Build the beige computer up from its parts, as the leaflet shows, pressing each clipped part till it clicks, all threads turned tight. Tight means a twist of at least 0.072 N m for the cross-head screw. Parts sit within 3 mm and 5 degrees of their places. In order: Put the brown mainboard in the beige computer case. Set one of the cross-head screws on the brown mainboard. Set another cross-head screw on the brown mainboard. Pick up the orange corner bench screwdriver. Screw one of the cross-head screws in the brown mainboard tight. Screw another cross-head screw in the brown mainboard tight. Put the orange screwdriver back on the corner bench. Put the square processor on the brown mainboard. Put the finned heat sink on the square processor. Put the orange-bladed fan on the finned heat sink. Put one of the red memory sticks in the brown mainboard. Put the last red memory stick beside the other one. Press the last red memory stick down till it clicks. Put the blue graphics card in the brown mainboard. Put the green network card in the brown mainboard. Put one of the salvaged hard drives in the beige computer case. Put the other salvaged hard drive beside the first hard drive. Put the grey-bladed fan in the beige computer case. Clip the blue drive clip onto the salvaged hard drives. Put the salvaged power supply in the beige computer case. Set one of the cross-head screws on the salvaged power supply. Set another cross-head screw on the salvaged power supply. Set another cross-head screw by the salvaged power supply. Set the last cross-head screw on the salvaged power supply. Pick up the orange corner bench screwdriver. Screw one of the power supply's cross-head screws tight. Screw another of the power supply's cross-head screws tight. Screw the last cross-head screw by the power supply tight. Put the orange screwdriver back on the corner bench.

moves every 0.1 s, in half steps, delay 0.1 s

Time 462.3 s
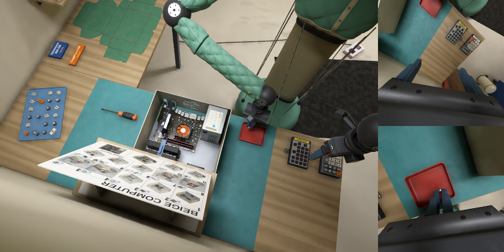C569 R572774358489595472409502542008e492682449 L612687296500600500599500511093e741622292

R426504588474480514500e457478638
R418522570483486510500e467478623
R411536549491492506500e477478598
R425534514e487484554
R452518485497500501500e495488511
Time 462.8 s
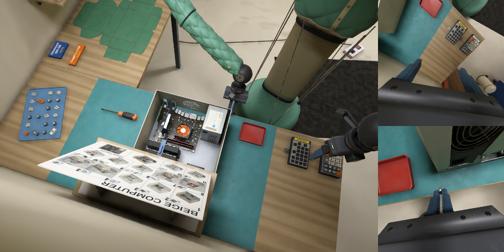C569 R550779376486588454404500529008e482677483 L612687297500600500599500511093e742622292

R474508478
R490502486
R498500496
hold
R503500502
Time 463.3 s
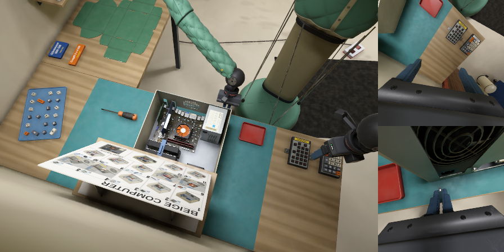C569 R544781373486587453404500529008e481676485 L612687296500600500599500511093e742622292

hold
hold
hold
R498502484
R495502472
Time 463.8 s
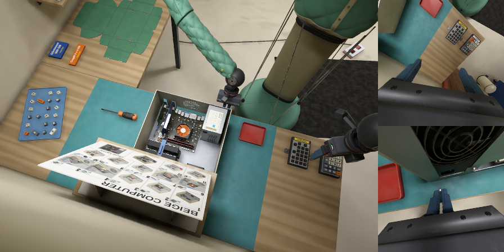C569 R544781372486587453404500529008e481676485 L612687296500600500599500511093e742622292

R496500471
R497500479
R501500491
hold
hold
